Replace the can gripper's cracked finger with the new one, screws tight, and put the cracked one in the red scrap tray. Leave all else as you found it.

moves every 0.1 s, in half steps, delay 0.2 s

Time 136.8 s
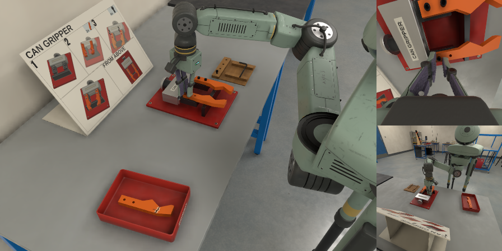C545 R496656447500600500595500469014e584612441

R505500503498376499500e503498499
R505500503501378498500e503498499
R505502503500382500500e505496498
R505500504500380500500e504504500
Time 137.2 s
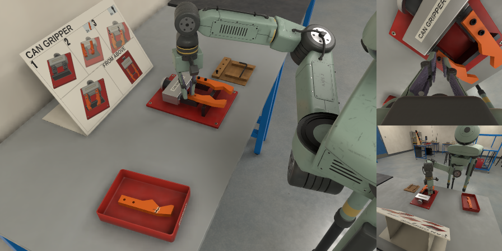C545 R497656447500600500589500546014e585614441

R504500506500378500500e504494497
R501500507500376500500e500502500
R499498506500380500500e499504502
R497500505500380500500e497500501
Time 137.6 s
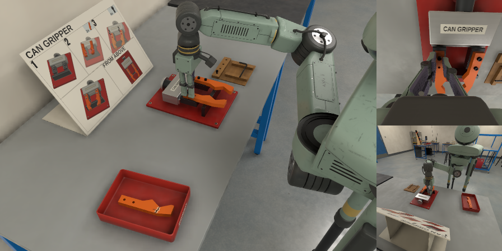C545 R498656448500600500509500600014e586614441

R497500505500378500500e497502501
R497500505500376500500e498496499
R496500505500378500500e495502502
R495500502500380500500e496496500
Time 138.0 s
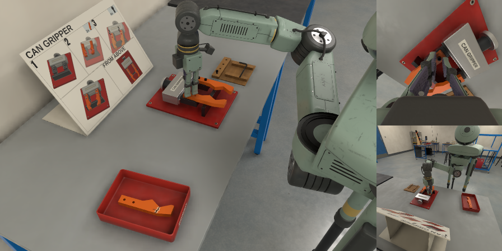C545 R497656449500600500428500569014e585614441

R493500501500378500500e496498500
R493500501500380500500e494510504
R494500499499380502500e496498500
R495500497500378500500e496498500
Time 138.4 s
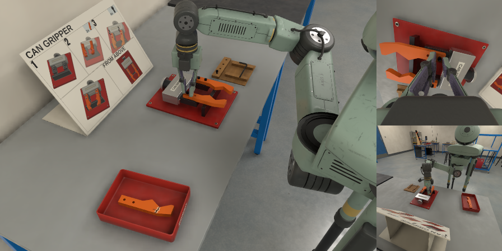C545 R496656450501600500400501499014e583615442

R495498496500380500500e494512504
R495500496500392500493
R500502500500476500500e499506502
R504500502500570500500
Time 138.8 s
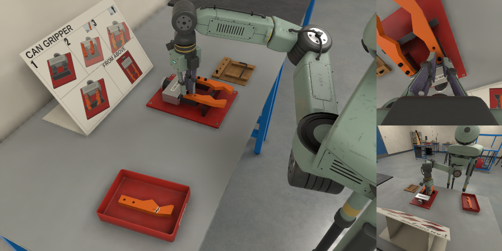C545 R495656449500600500445500417013e582617443

R505500503500612500500e511470490
R507500503500620500500
R508500502500624500497e511462486
R506500501501620498497e510458485
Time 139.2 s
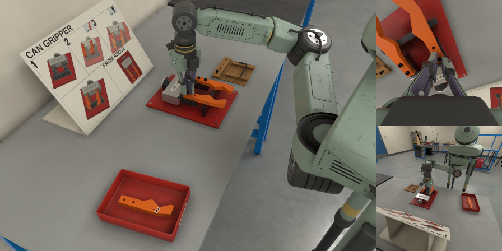C545 R495656449500600500409500458009e584613441

R507500499501620498497
R508500497500620500497
R506500496500620500497e505488494
R504500495499620497497e503500499
